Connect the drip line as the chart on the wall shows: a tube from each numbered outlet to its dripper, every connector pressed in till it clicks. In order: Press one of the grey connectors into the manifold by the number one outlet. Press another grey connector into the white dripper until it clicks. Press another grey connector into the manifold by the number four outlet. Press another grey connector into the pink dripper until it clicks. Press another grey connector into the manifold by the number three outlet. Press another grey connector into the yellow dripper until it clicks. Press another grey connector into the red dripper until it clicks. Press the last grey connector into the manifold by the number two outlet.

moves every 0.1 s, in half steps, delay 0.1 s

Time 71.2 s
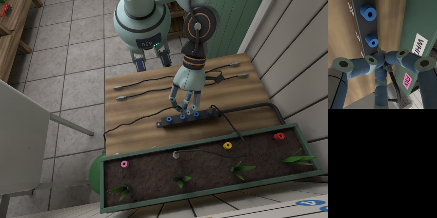C566 R505620302482585450462447424005t500494643i511507645m488504645e484513393

Rt501505497i473489481
Rt501505497m524497486
Rt501505497
Rt501505498i473489481
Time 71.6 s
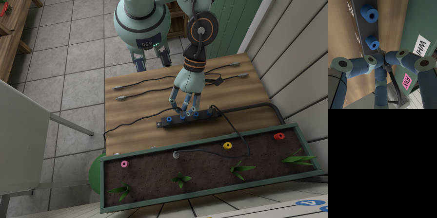C566 R505622302481584449463446424005t500494643i511507645m488504645e485514392

Rt501505498
Rt501505498m524498486
R500500500501500502500t501505498i473488481
R502502499504500507500t501505497
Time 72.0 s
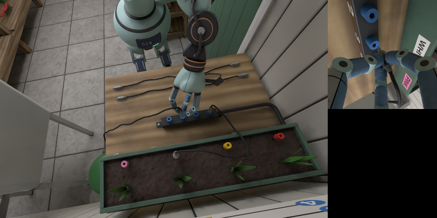C566 R505622302481584449463446424005t500494644i511507645m488504645e485514392

R503502498506500510500t501505497i473488480m525498486
R503504498507500512500t501505497
R504504500507500512500t501504498
R504504500507500512500t501504498
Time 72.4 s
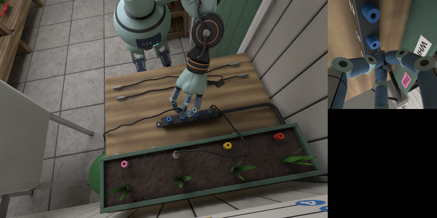C566 R505623301475584453467447422005t500494644i511506645m489504645e487516390

R502504499506500510500t501504498m525498486
R502504499504500507500t501504498
R500504500t501504498
R500506500t501504498i472489480
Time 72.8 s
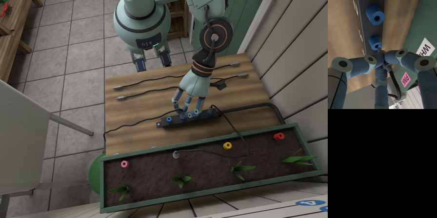C566 R506623301469584456470448420005t500493644i512506645m489505645e489518388

R500506500t501504498
R501506502t501504498
R501506502t501504498
R500506500t501505497i471489479m526496484
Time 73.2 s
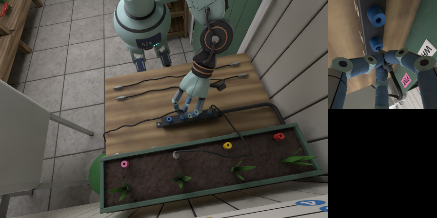C566 R506625301469584456471448420005t500493644i512506645m489505645e489519388

Rt501505497
R500500500t501509495i468487475m530494480
Rt501510495i468487474m531493478
Rt501509495i468487475
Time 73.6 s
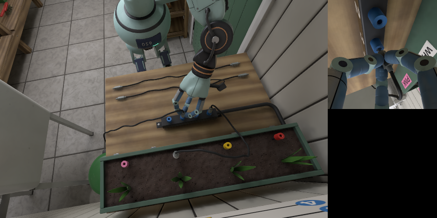C566 R506625302469584456471448420005t500494643i512505645m489505645e490519387

Rt501509495i470488477
Rt501508495
Rt501508495
Rt501506497i472490480m529495481
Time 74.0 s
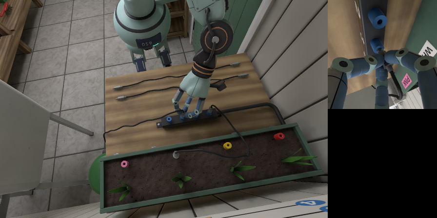C566 R506625302469584456471448420004t500494643i512506645m489505645e490519387

Rt501502499i475493484m524497485
R498502501498500497500t501502499i474492484
R497504502496500493500t501503499i472490481
R497508502t501503498i471490479
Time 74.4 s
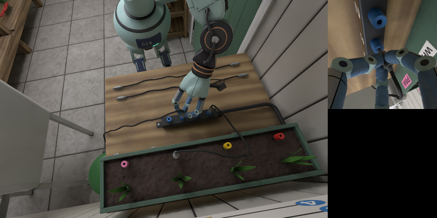C566 R506625302470584456470447420005t500493644i512506645m489505645e489518388

R498512501t501505497i469488477m527495482
R499514498t501508496i468488475m530493480
R499514498t501510495m532491477
R499518498t501509495i468488476
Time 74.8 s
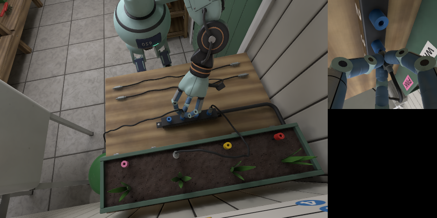C566 R506626302472584454469447421005t500494643i511506644m489506645e489518388

R499520498t501508495m532491476
R499522498t501508496
R497518499t501507496
R499500498t501507497m532491477
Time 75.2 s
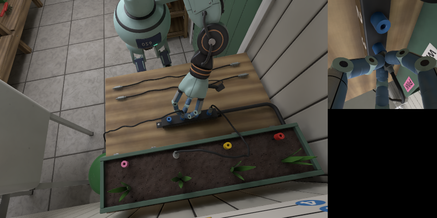C566 R506628302472584454469447421004t500495642i511507644m489506645e489519387

Rt500515490i473484480m527484479
R499502498500500500500t500516489
hold
Ri472486479m527487479
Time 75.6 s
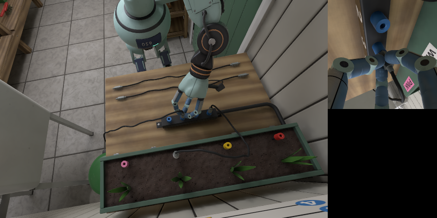C566 R506627302472584454469447421004t500495643i512506644m489505645e489519387

hold
Rt500510494i482491489m517491489
R500500500t500502499i497498499m503498499
R501498502t500498500i501501500m499501500
R502494503t500496500i503502500m497502500
R502486508t500489501i506504500m493504500
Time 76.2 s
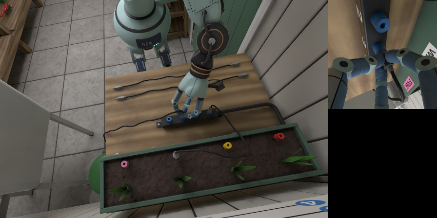C566 R506627302472584454469447421007t500494643i513507645m488505646e489519388

R504472514t500483502i511507500m489508500
R502456520t500485503i509506501m492506501
R492440526i504503501
R474426534500496500500t500496501
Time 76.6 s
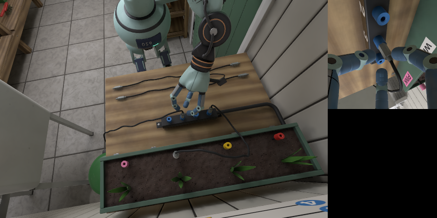C566 R506623304472584454469447421027t500481645i520511645m480510645e488515391

R452418540500490500500t500498501
R431414541500480500500
R413422538501472497500
R405436531501466497500
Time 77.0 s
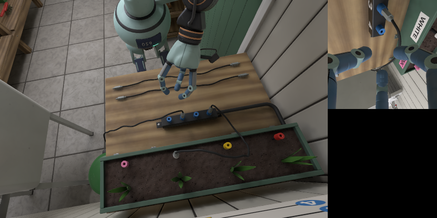C566 R497604313476584452476446419035t500475647i523513646m478512646e477503406

R402452523500464500500
R406466519500464500500
R416478511500468500500
R425488503500470500500
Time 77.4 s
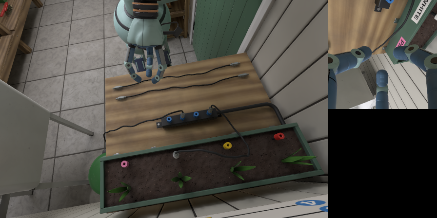C566 R476593318491584447497447416035t500475647i522513646m478512646e466496424

R428496501500472500500
R430498500500472500500
R431504497500472500500
R429510494497470499500
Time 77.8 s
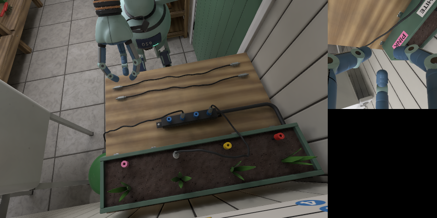C566 R461591319503584446514446417035t500475647i522513646m478512646e466495428

R425516491497468499500
R412528485497460499500
R398540477497452499500
R392554471497450499500
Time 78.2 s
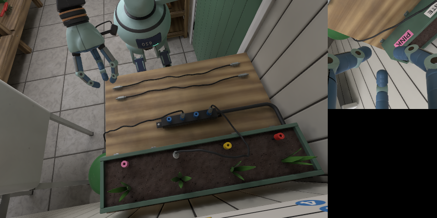C566 R444595317517584448534445424035t500475647i522513646m478512646e462498417

R397564468497450499500
R407574465497452499500
R412582462497454499500
R423588460497456499500
